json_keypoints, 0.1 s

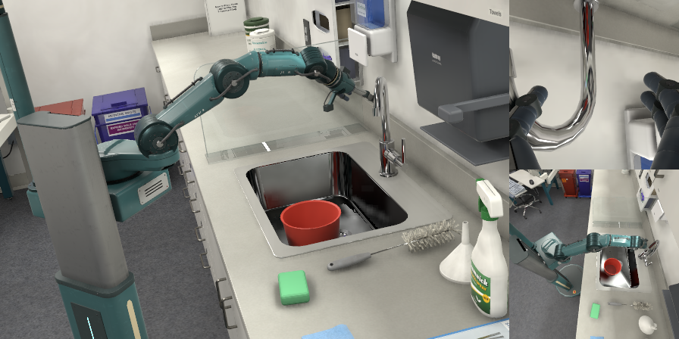R 600 -468 279, 73 -22 -65, 29 96 0, 84, tips 0 -50 123, 10 49 123, -10 49 123. Camera -1004 -1237 847, 74 54 -39, 54 -83 -13
{"arm": {"points": [512.1, -441.6, 356.2, 584.8, -517.8, 278.6, 614.6, -417.8, 278.5], "thumb": [0.0, -49.5, 122.7], "index": [9.7, 49.2, 123.4], "middle": [-9.7, 49.2, 123.4]}}

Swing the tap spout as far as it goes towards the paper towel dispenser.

{"arm": {"points": [505.7, -439.7, 358.8, 576.6, -518.1, 280.2, 608.2, -414.2, 280.1], "thumb": [0.0, -53.8, 121.7]}}
